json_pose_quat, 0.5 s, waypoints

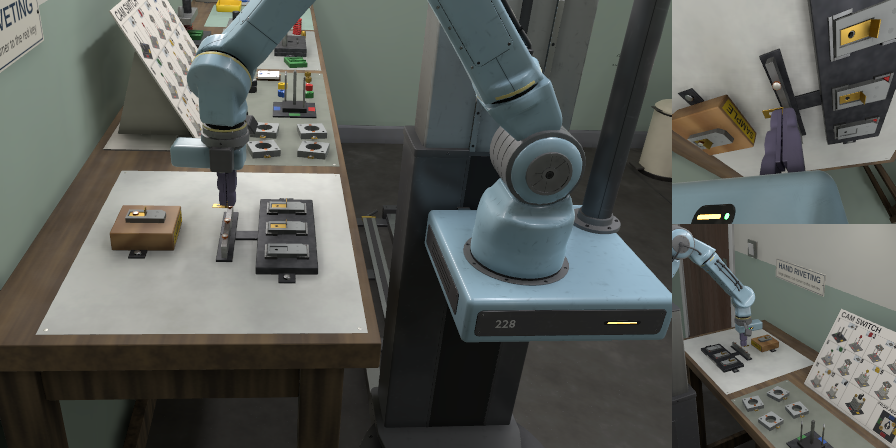R 34 -461 57, 0 0 -100, 10 99 0, 0. Camera 950 -388 510, -87 9 -48, 8 100 5
{"arm": {"position": [0.034, -0.461, 0.057], "rotation": [0.001, -0.052, -0.999, -0.002], "gripper": 0.000}}

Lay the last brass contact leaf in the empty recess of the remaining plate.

{"arm": {"position": [0.115, -0.381, 0.056], "rotation": [0.000, -0.009, -1.000, -0.006]}}
